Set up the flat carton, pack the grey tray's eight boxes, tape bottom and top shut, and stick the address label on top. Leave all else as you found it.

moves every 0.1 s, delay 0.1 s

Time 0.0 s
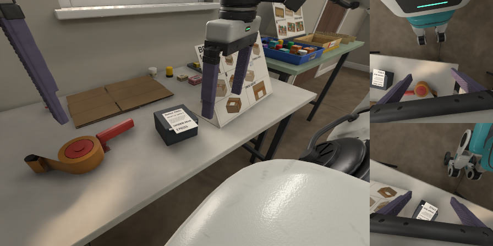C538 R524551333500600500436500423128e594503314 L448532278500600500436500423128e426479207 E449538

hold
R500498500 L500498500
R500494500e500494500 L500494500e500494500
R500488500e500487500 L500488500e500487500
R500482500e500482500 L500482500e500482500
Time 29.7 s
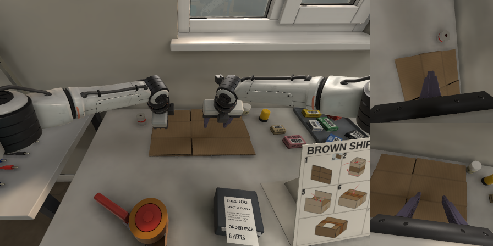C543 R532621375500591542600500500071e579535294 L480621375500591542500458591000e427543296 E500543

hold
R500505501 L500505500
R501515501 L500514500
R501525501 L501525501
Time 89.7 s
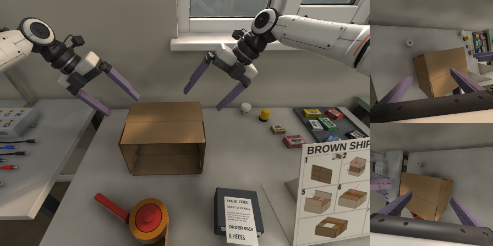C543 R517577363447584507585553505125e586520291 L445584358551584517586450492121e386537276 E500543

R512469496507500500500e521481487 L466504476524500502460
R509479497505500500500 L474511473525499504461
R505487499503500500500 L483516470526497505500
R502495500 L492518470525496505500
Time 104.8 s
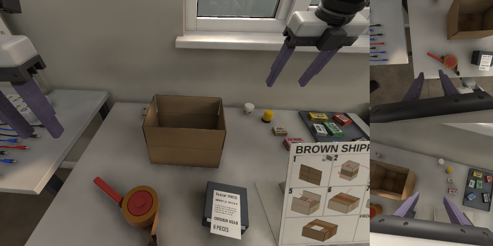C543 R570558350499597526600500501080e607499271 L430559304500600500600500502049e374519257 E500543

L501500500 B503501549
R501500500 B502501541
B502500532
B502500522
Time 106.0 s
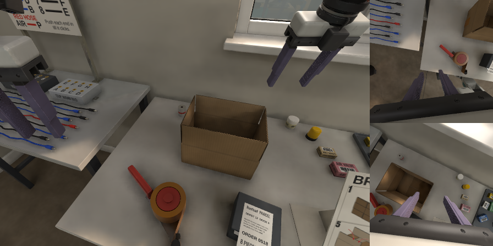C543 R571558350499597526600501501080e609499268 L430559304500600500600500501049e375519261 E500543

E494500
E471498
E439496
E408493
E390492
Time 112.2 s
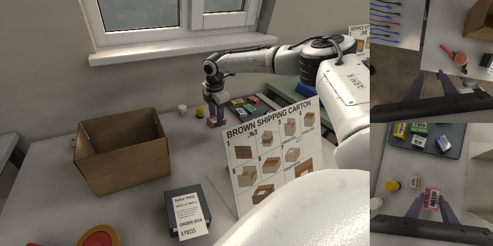C540 R531614388516598508540501409048e570525331 L396561244500600500578500562049e379520176 E462540

R450462475
R449464475499501500500
R447466475500502500500e467482500
R446468474e462480498
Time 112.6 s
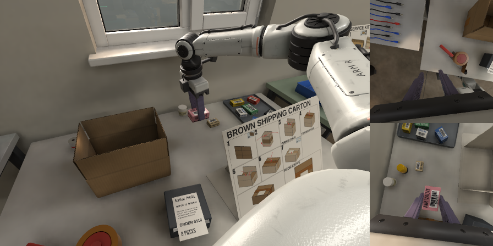C540 R505595376516598507538501407048e558518331 L396561244500600500578500562049e379520176 E462540

R446470473500501500500
R445473473499502500500
R443479472
R441487472500501500500e449496489
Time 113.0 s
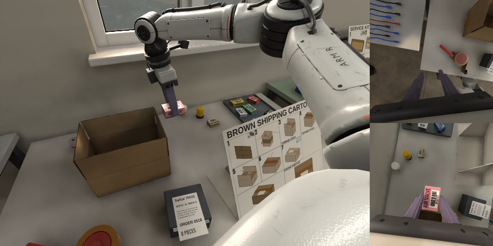C540 R481584364517598506535500407048e538513329 L396561244500600500578500562049e379520176 E462540

R441494472501501500500e448498485
R442501472500502501500e448504482
R447507474e451509480
R460507481
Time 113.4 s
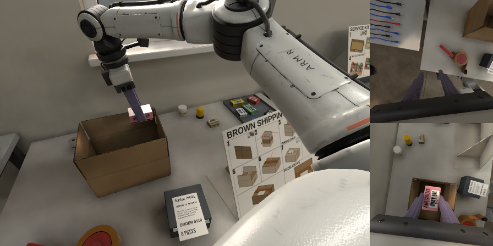C540 R456583352517598506533500406048e515514322 L396561244500600500578500562049e379520176 E462540

R474505487
R488502494501501501500
hold
R500499501500500500500
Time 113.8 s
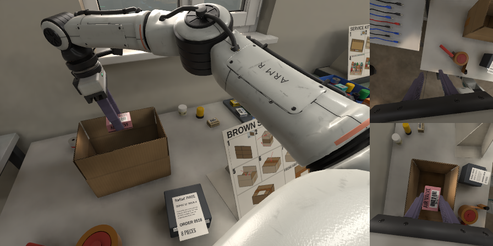C540 R449585348516598506533501405048e508516318 L396560244500600500578500562049e379520176 E462540

hold
hold
R500506501
R499514503500499500500
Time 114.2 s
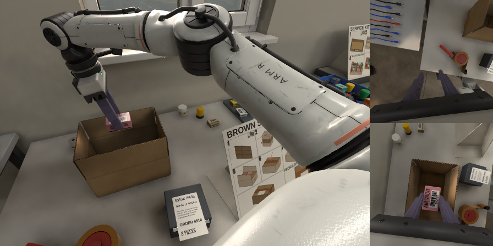C540 R449586349517598506533500406048e508517318 L396560244500600500578500562049e379520176 E462540

R499527504
R499539503500499500500
R500548502e498522503
R500552501e496525502
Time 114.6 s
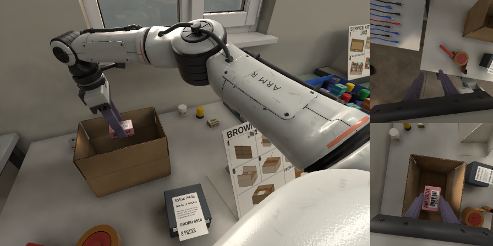C540 R448602350517598506534500406048e507525319 L396560244500600500578500562049e379520176 E462540

R500554500e496527500
R499554500e494529498
R499549500e492528494
R500542501
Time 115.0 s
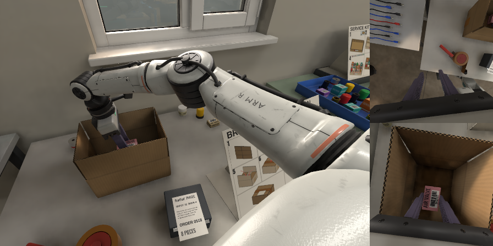C541 R448626350517598506534500406048e504539318 L396561244500600500578500562049e379520176 E462540

R500532500
R500524500
R499513500
R500507500501500500513
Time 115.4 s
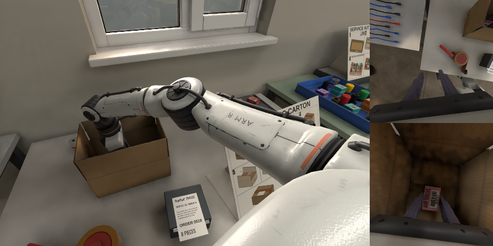C540 R448637350517598506534500406048e501547315 L396561244500600500578500562049e379521176 E462540

hold
R500501500500500500500
hold
R500499500
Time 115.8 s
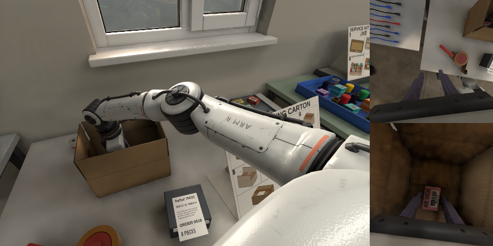C540 R448638350517598507534501406061e501547315 L396561244500600500578500562049e379521176 E462540

R500495500
R500489500
R500479500
R500470500
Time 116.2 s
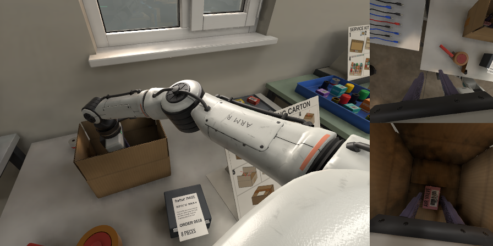C540 R448634350517598507534501406061e503544317 L396561244500600500578500562049e379521176 E462540

R500459500
R501450500499501500500e508468507 Le501500500
R501443500499505502500e509463506
R504441501499510503504
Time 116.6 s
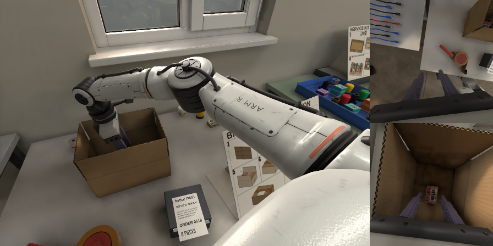C540 R448611350515599506531501405061e507529320 L396560244500600500578500562049e379520176 E462540

R511443507498515505500
R521449514498518506508
R533458523498520506500
R541467528499520507510e549479515
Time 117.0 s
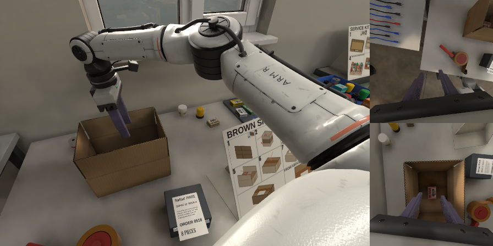C540 R457588356507600502506501400069e521517326 L396561244500600500578500562049e379520176 E462540

R546479532500520507500
R548489534500520507503
R548503535500520506500
R548513536502520506503e547507506
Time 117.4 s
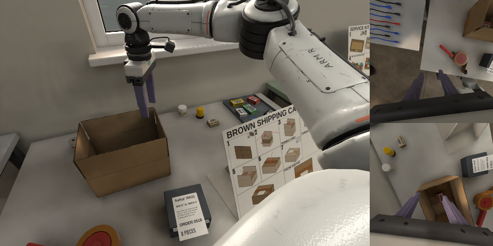C540 R478583371496600501475501403074e544515331 L396561244500600500578500562049e379520176 E462540

R549520536502520506500e546508502
R549522535503520506500
R548524535504520506500
R547526535504520506500
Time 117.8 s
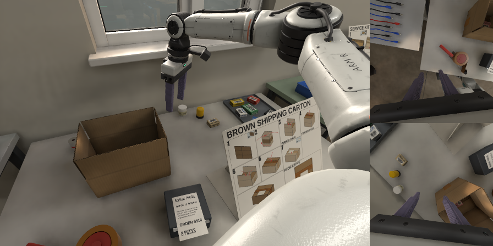C540 R499593386488599508446501416077e564520331 L396561244500600500578500562049e379520176 E462540

R546528535504520506500e530514496
R546530535505520505500e524512496
R545532534505520504500
R544534533506520504500
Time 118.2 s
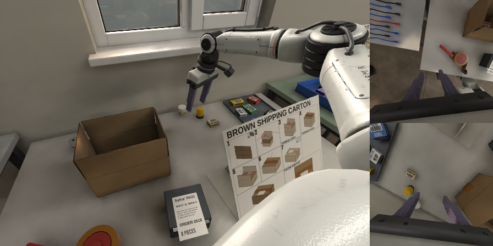C540 R517604400485597518426500433077e574527330 L396561244500600500578500562049e379520176 E462540

R541535530506519504500
R537534526506516503500
R526527519504511502500
R515519512503507501500
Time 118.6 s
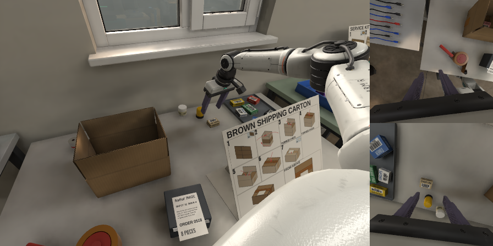C540 R535619412486595529411500455077e578534329 L396561244500600500578500562049e379520176 E462540

R506509506
hold
hold
hold
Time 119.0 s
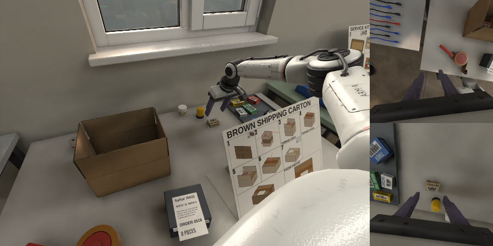C540 R537623414486594531409501458077e578535329 L396561244500600500578500562049e379520176 E462540

R500507500
R500514501
R500523501500501500500e491506503
R500528501
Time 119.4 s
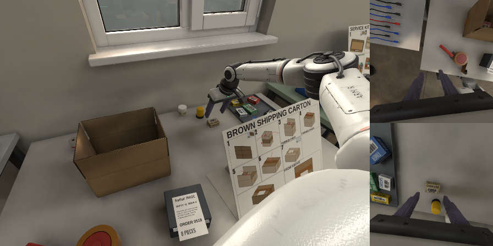C540 R537630414487594531409501459077e576537330 L396561244500600500578500562049e379520176 E462540

R501526501
R501521500
R500514500
R500509500
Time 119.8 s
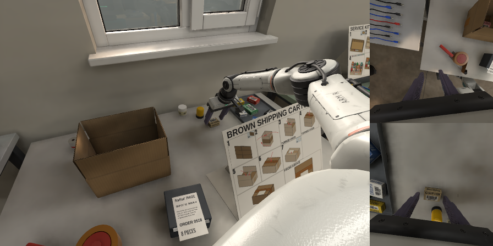C540 R537638414487594531409501459077e572542331 L396560244500600500578500562049e379520176 E462540

hold
hold
hold
R500500500500500500469
hold
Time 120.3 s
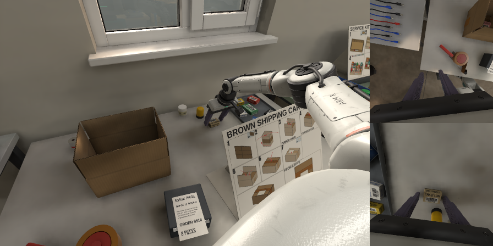C540 R537639415487594531409501459077e572543331 L396561244500600500578500562049e379520176 E462540

hold
hold
hold
hold
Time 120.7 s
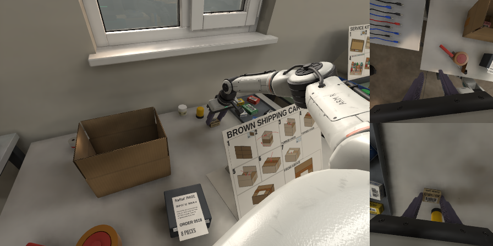C540 R537639415486594531409501459054e572543331 L396561244500600500578500562049e379520176 E462540

R500497500
R500492500500500500490
R501488500
R501487500
R499490500
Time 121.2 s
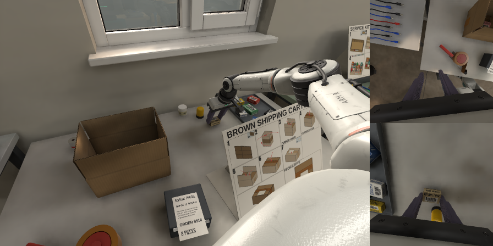C540 R538635415487594532409501459054e574540330 L396561244500600500578500562049e379520176 E462540

hold
R500499500
hold
hold
hold
